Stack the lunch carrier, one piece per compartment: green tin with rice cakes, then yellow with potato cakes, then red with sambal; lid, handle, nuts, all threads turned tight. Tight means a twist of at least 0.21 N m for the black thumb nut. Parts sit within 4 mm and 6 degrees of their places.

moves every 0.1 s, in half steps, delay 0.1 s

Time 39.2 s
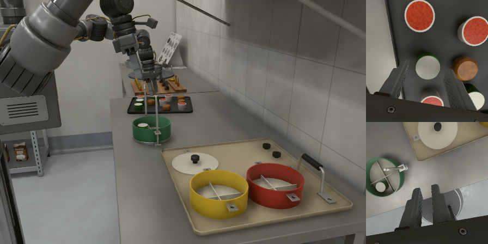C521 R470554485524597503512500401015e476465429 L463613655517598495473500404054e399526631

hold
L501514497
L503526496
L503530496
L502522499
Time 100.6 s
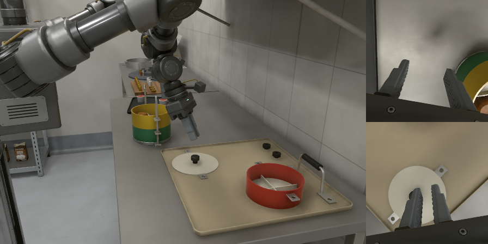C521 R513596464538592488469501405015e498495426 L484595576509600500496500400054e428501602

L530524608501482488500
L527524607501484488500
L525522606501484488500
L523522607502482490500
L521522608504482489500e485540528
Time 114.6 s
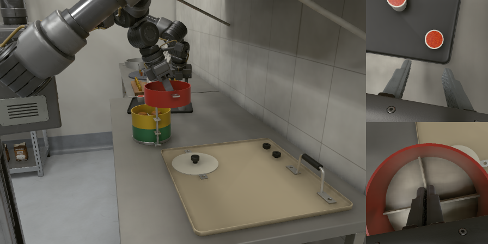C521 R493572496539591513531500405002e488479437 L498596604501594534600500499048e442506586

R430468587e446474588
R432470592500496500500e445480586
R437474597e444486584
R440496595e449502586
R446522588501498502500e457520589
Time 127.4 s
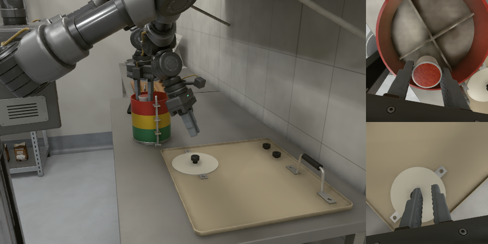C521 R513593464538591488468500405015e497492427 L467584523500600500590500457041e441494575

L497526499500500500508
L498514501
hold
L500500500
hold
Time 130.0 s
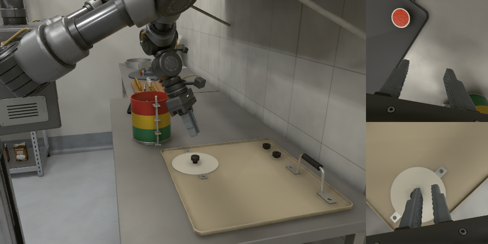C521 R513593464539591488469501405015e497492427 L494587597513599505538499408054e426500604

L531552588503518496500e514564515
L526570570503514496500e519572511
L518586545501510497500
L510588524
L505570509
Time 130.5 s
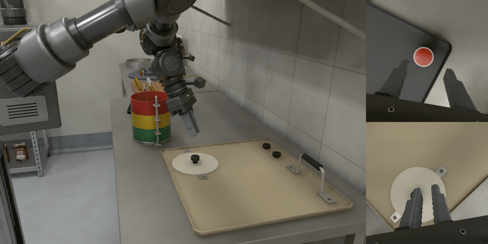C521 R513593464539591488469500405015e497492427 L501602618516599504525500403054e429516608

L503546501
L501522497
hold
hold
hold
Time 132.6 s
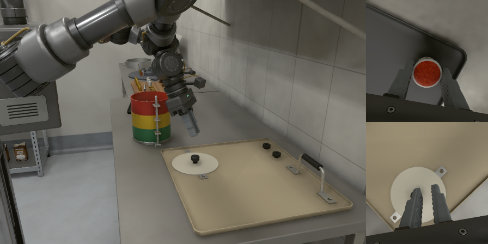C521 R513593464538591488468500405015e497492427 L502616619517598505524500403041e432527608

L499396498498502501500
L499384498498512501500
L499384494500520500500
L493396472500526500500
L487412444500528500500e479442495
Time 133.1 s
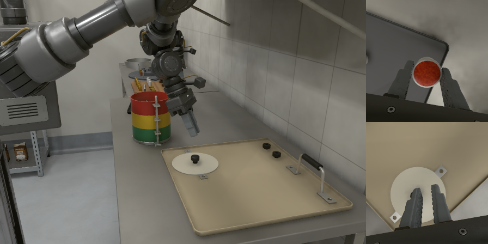C521 R513593464538591488468500405015e497492427 L501589618518598503515500401041e429511607

L480438416500528500500e479458502
L477464397500524500500e480464501
L474484387500522500500e487468496
L474492386498520501500
L473494384498518501500
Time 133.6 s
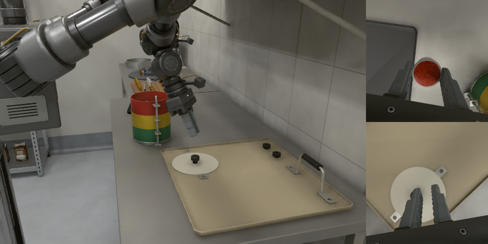C521 R513593464538591488468500405015e497492427 L496577594518598499493501400041e423499606

L474494386498518501500
L474494383500518500500
L474494387500518500500
L475494385498520501500
L475494385498520501500
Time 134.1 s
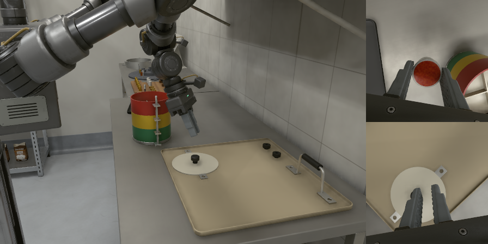C521 R513593464538591488468500405015e497492427 L489576565518598496477501403041e426495601

L473494384498518501500
L473496388500518500500e528482448
L474498392500518500500
L478500399498518501500
L483506426498512501500
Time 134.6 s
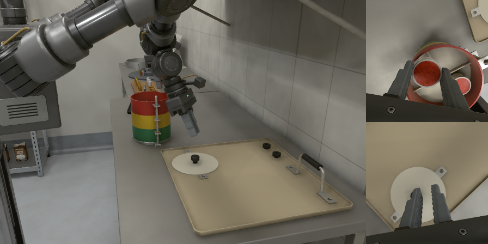C521 R513593464539591488468500405015e497492427 L483575536517598494461501408041e433491589

L489512456498508501500
L495510482
hold
hold
hold
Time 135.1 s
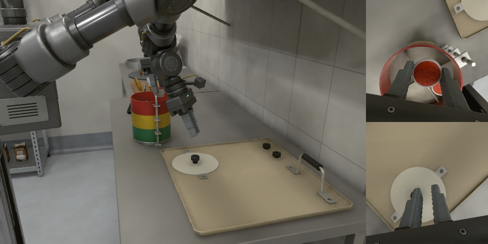C521 R513593464538591488468500405015e497492427 L481577528516598492457499410041e437492583

hold
L501522497
L501544497
L502554499
L500548500502500499500
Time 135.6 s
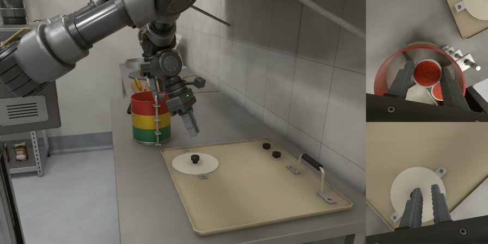C521 R513593464539591488468501405015e497492427 L481582527516598492457499410041e438495583

L500536500
L499526498500500500508
L498514501
hold
hold
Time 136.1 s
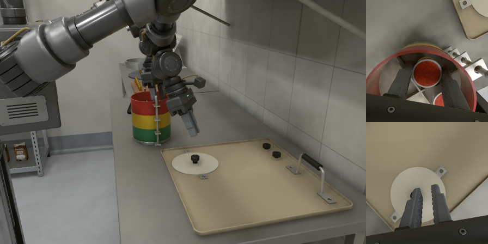C521 R513593464539591488468501405015e497492427 L481590528516598492457500410048e441501583

hold
hold
L500474500
L501448502500496500500
L501424515500480500500e472446498
L499420534500464500505
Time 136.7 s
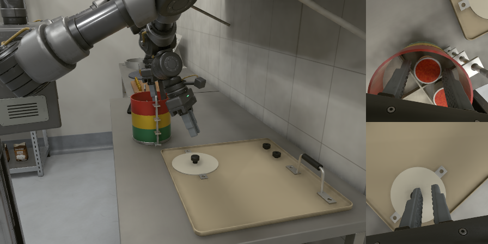C521 R513593464538591488468500405015e497492427 L481585528516598492457500410049e439498583

L499452570500466500500
L500494598500476500500
L502520620500482500500
L502526620500486500500
L501526616500486500500
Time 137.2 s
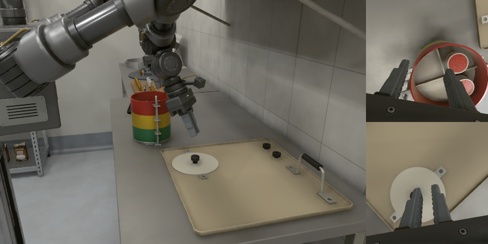C521 R513593464539591488468501405015e497492427 L481576546517598496480500402054e430493594

L500524614502486499500e458520559
L499524613503488501500
L502524615501488502500
L503526617500486500500
L501526616500486500500
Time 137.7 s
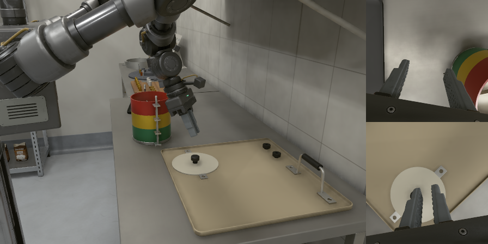C521 R513593464539591488468501405015e497492427 L482583576517599499492500400054e420499609

L501524616502486499500
L500524614502486499500
L500524614502486499500e475518526
L501524614500486500500e480514519
L502524615500488500500
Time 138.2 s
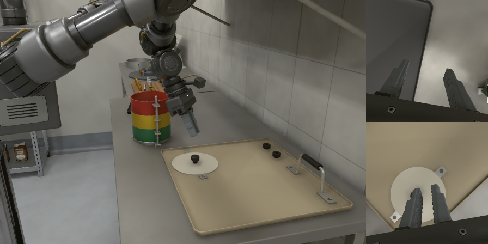C521 R513593464539591488469501405015e497492427 L482589606517599501504500400054e412506619

L502526615502488499500
L500524614502486499500
L501524614502486499500
L500530612500486500500e522548500
L502538606500488500500e532554493
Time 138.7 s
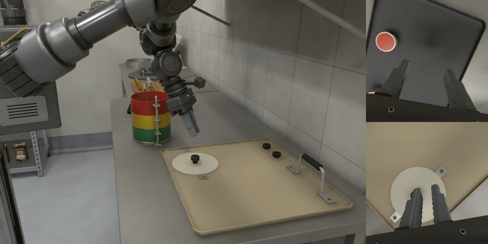C521 R513593464539591488469501405015e497492427 L482596639517598503517500401054e413515621

L501558591502490499500e538562487
L503568568502492499500e538568486
L499564538
L501546515
L501526502
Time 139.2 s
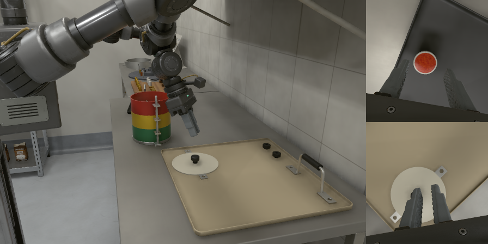C521 R513593464539591488469500405015e497492427 L482609656517598504524499403054e420528619

hold
L500500500
hold
hold
L502512499
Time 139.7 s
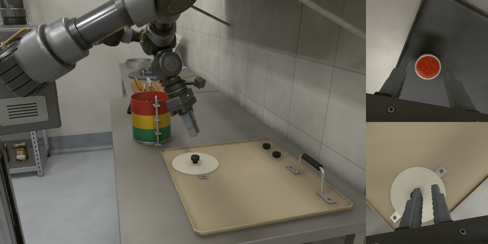C521 R513593464538591488468500405015e497492427 L482613657517598504524500403054e420530618

L503526496
L503532496501500502500
L502526499
L500516500
hold
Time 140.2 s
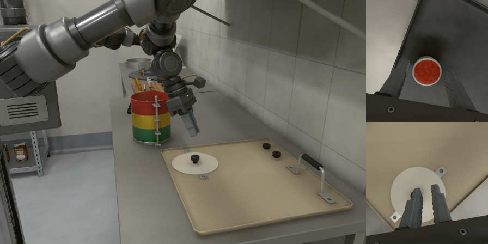C521 R513593464538591488468500405015e497492427 L483618656516599504524500403054e422534617

hold
L500498500500498500485
hold
L500500500500500500500
hold
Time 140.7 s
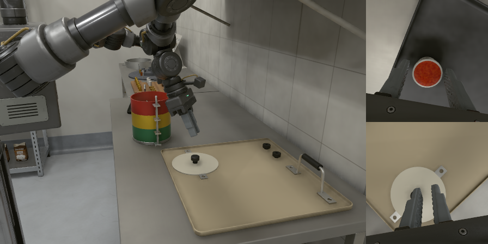C521 R513593464539591488468500405015e497492427 L483619657516599505525500403047e422534617

hold
hold
L500476500
L500448500500502500500
L501414497500512500500
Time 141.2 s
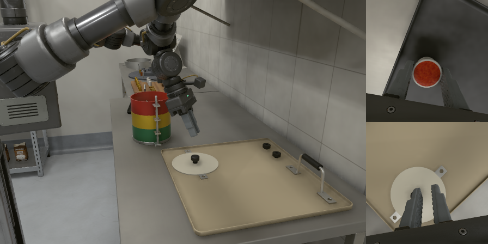C521 R513593464538591488468500405015e497492427 L483616657516599504524500403041e422533617

L499398489500522500500
L503400461500528500500
L505420430500528500500
L509448403500524500500
L510464392500518500500
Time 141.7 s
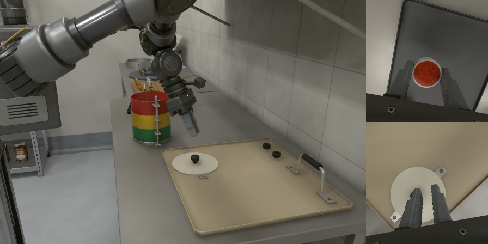C521 R513593464538591488468500405015e497492427 L484593644517598501503501400041e415515619

L511474385498514501500
L511476385498514501500
L512478382498514501500
L511478385500514500500
L510476383499514498500
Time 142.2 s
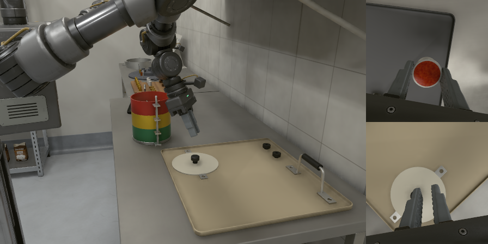C521 R513593464538591488468500405015e497492427 L487587618517599499491501400041e414510619

L508476386498514501500
L505478385498514501500e524476472
L501478383498514501500e523464466
L495476384500514500500e520458463
L489476385500514500500e521466462
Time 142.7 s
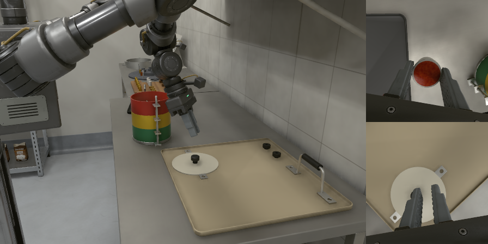C521 R513593464538591488468500405015e497492427 L488582588517598497479501402041e419504613

L483476387498514501500e520474465
L475478389498514501500e520476468
L465478395498514501500
L452478396500514500500
L440478403500512500500
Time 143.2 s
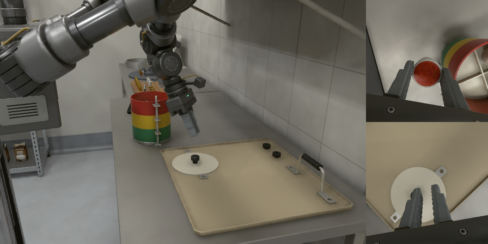C521 R513593464538591488468500405015e497492427 L482576560516599495467500406041e424496604

L429480408497512499500
L428492415498512501500
L434504428498510501500e511484472
L456516448498508501500
L478522473
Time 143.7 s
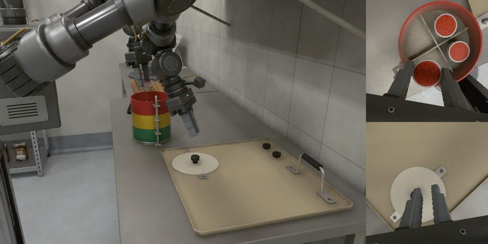C521 R513593464538591488468500405015e497492427 L465574539516598493458501409041e426491597

L490518489
L497508499
hold
L500500500
hold
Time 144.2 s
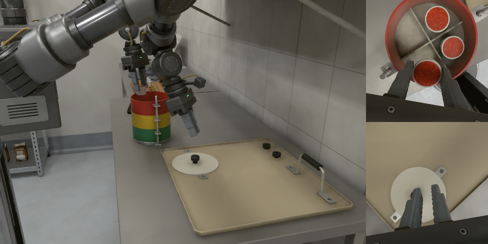C521 R513593464539591488468500405015e497492427 L463577536516598492457500410041e428492596

L500512500
L500532500
L500548500
L500550500
L500544500
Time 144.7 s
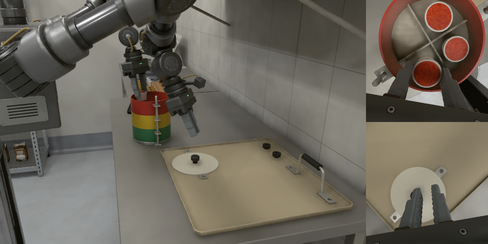C521 R513593464538591488468500405015e497492427 L463585536516598492457500410041e431498596

L498532501
L498520501500500500508
hold
L500502500
hold
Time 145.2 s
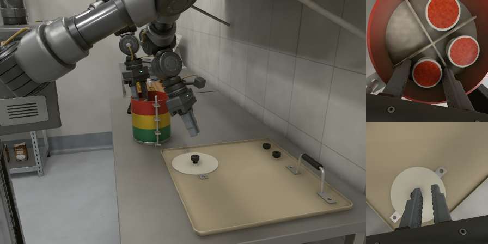C521 R513593464539591488468500405015e497492427 L463590536516598492457500410049e433501596

hold
hold
L500476500
L500450500
L500420500503490501500
L496408506503480505500e466428486
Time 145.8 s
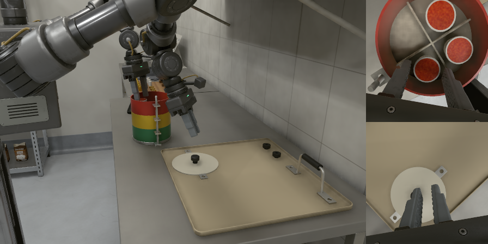C521 R513593464538591488468500405015e497492427 L463583537516598492458500409049e431498596

L493424535504472507500
L489458571502470508505e448466531
L486498597501474506500e448496553
L486526606500482504500e453520562
L484542607502486504500
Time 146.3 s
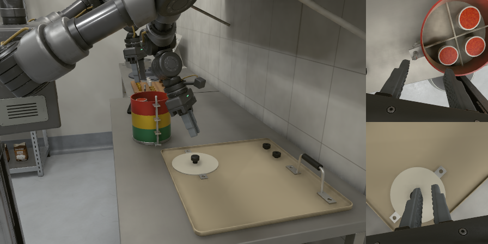C521 R513593464539591488468501405015e497492427 L461572551512599498479500402054e420487601

L485542604502486504500e453526557
L484542602502486504500e449516550
L484540602502488504500e450522548
L483540605502488504500e451534549
L483540605502486504500e454538546
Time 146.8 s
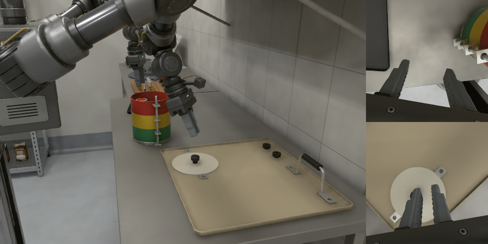C521 R513593464538591488468501405015e497492427 L457582577508600499490500400054e408494615

L483542605502486504500e455536543
L486540601501488502500e458536537
L486540601501488502500e459536534
L485542604500486504500e465534529
L485542604500486504500e469540527
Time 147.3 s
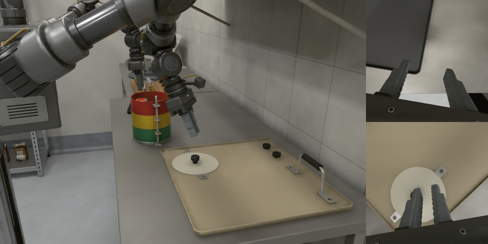C521 R513593464539591488469501405015e497492427 L453593604506600500502500400054e396504626

L484540602502488504500
L483540603502486504500
L484540602501486502500
L486540601501486502500
L485540599502488504500
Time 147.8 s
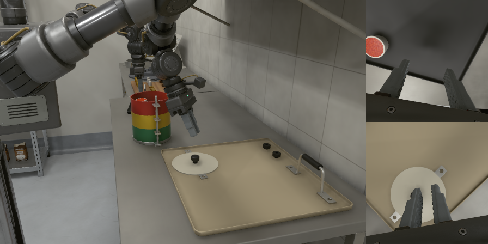C521 R513593464539591488469501405015e497492427 L449604631503600500514500401054e390513632

L488538596501488502500
L490534586501490502500
L490526565501492502500
L495516543501494502500
L497506521
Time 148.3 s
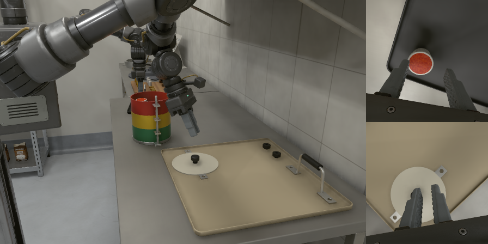C521 R513593464539591488468500405015e497492427 L446612652500600500523500403054e391520633

hold
hold
hold
hold
L500514500
L500528500e500530504
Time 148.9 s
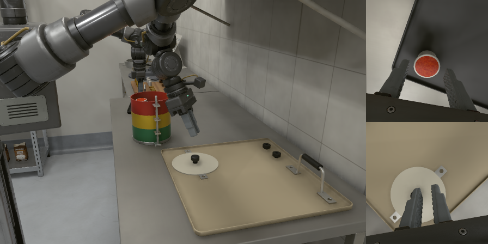C521 R513593464539591488468500405015e497492427 L446614654500600500524500403054e392521632

L500534500
L498528501
L500514500
hold
hold
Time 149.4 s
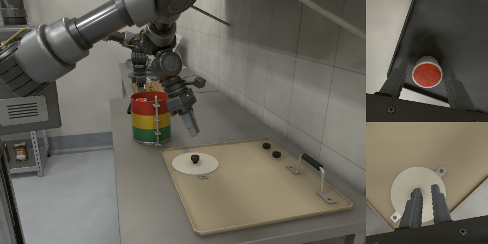C521 R513593464539591488468500405015e497492427 L446619654500600500524500403054e393526633

L500500500500500500485
hold
hold
hold
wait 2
L500478500500498500500
